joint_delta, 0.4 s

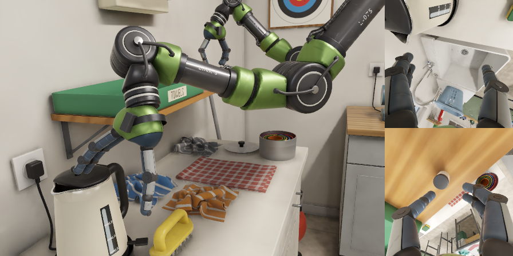R joints -6 39 98 -153 102 -30, 665 -106 407, 5 1 -100, -65 -76 -4, 52, tips 0 -35 145, 12 34 146, -12 34 147. L joints 41 36 75 -30 -112 -45, 532 686 249, 33 34 -88, -94 6 -33, 126, tips 0 75 145, 12 -74 147, -12 -74 147. Torso joints 825. Base. Camera 176 1068 482, 44 -86 -26, -89 -44 -5

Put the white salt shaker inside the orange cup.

R500516407500457482501t500499500i500500500m500500500 L500500501500499499500 B500500500
